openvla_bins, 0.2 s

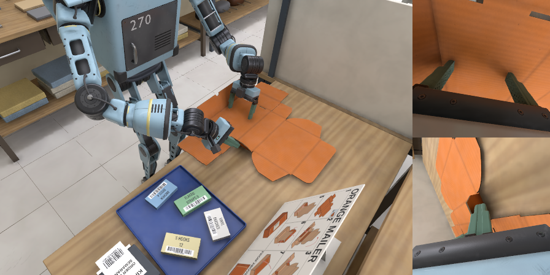R 108 25 1002, 72 35 60, -60 75 27, 0. L 148 -116 1191, -16 82 55, 72 48 -50, 100. Base. Camera 1582, 0 -69 -73

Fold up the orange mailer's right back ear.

142 117 134 117 119 127 0 128 129 130 133 123 132 231 128 128 128
